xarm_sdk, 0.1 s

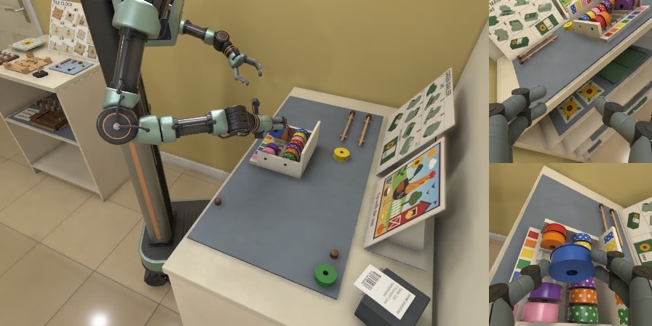R 419 -201 145, 59 59 -55, 80 -37 46, 47, tips 0 -32 145, 12 30 146, -12 34 147. L 385 238 121, 57 -67 -47, -81 -40 -43, 56, tips 0 37 146, 12 -36 147, -12 -36 147. Base. Camera 246 -1112 782, 6 75 -66, 100 -8 0
right.set_servo_cartesian([419.5, -201.5, 144.7, 139.9, -44.0, 95.5])
right.set_gripper_position(318)
right.move_thumb(0.0, -31.9, 145.2)
right.move_index(11.5, 30.3, 146.2)
right.move_middle(-11.5, 34.5, 146.5)
left.set_servo_cartesian([385.2, 238.3, 121.4, -137.7, -50.7, -99.2])
left.set_gripper_position(376)
left.move_thumb(0.0, 36.6, 145.6)
left.move_index(11.5, -36.2, 146.7)
left.move_middle(-11.5, -36.4, 147.0)
base.move(0.0, 0.0, 0.0)

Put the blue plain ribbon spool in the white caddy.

right.set_servo_cartesian([414.2, -195.4, 128.0, 139.2, -50.9, 95.3])
right.set_gripper_position(219)
right.move_thumb(0.0, -20.9, 143.0)
right.move_index(11.5, 26.1, 145.0)
right.move_middle(-11.5, 21.9, 144.5)
left.set_servo_cartesian([385.3, 238.3, 121.2, -137.8, -50.7, -99.1])
left.set_gripper_position(372)
left.move_thumb(0.0, 36.5, 145.6)
left.move_index(11.5, -36.1, 146.8)
left.move_middle(-11.5, -36.0, 147.0)
